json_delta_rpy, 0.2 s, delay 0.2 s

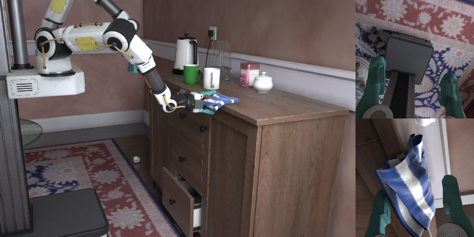R 631 -320 800, 100 1 -7, 7 0 100, 68. L 401 26 895, 0 0 -100, 0 -100 0, 72. Camera -12 -1481 1109, 38 88 -28, 92 -39 1

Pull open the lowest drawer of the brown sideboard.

{"right": {"position": {"x": -0.2, "y": -0.2, "z": -0.7}, "rotation": {"roll": 0.2, "pitch": 0.1, "yaw": 0.0}, "grip": 0.15}}
